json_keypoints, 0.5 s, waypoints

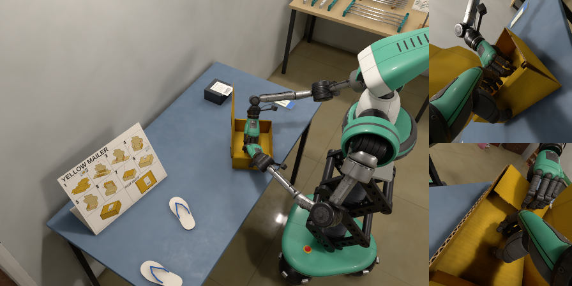R 495 -40 18, 0 0 -100, -29 96 0, 35, tips 15 22 124, 21 71 126, 4 71 125, -13 72 122, -27 74 109. L 473 98 60, 41 -15 -90, -28 92 -28, 56, tips 16 -10 124, 21 -84 125, 4 -78 125, -12 -77 122, -28 -80 110. Base. Camera 207 1252 1462, 24 -62 -74, -93 -37 0
{"right": {"points": [494.3, -40.4, 137.7, 502.7, -66.0, 17.6, 486.7, -13.6, 17.8], "thumb": [15.2, 21.5, 124.5], "index": [20.9, 71.3, 125.6], "middle": [4.1, 71.4, 124.9], "ring": [-12.8, 72.4, 121.8], "little": [-27.4, 74.4, 109.1]}, "left": {"points": [423.0, 115.5, 167.6, 462.0, 132.5, 49.1, 483.4, 62.8, 70.6], "thumb": [15.8, -9.6, 124.0], "index": [21.2, -83.6, 125.2], "middle": [3.8, -77.7, 124.8], "ring": [-12.5, -76.8, 121.9], "little": [-27.6, -79.8, 109.5]}, "base": [0.0, 0.0, 0.000]}

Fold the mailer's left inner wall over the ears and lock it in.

{"right": {"points": [494.2, -40.9, 126.2, 502.1, -66.6, 6.3, 486.6, -15.4, 6.2], "thumb": [13.4, 23.7, 124.0], "index": [21.1, 75.3, 125.5], "middle": [4.1, 71.5, 124.9], "ring": [-12.7, 72.7, 121.7], "little": [-27.4, 74.0, 109.1]}, "left": {"points": [408.2, 119.0, 156.3, 468.7, 115.2, 52.2, 474.6, 96.2, 58.4], "thumb": [17.9, -49.2, 115.1], "index": [20.4, -58.9, 121.6], "middle": [3.8, -63.6, 121.9], "ring": [-12.5, -71.3, 121.9], "little": [-27.8, -73.1, 109.5]}, "base": [0.0, 0.1, 0.000]}
